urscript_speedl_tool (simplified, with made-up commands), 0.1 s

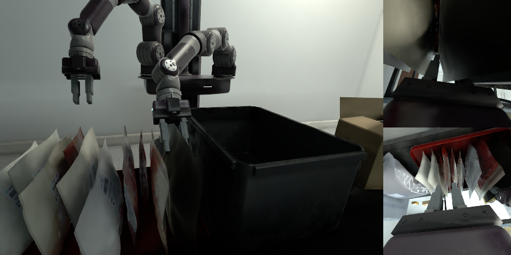R -319 118 577, 14 86 -49, 96 0 29, 24. L -33 207 448, 18 77 -61, 96 -1 28, 37. Camera 394, 1 32 95, 100 -3 0

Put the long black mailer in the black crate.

right: speedl(in_tool([0.000, 0.000, 0.000, 0.00, 0.00, 0.00]), a=5)
right: rq_move(190)
left: speedl(in_tool([-0.002, 0.000, 0.002, 0.00, 0.00, 0.00]), a=5)
left: rq_move(176)
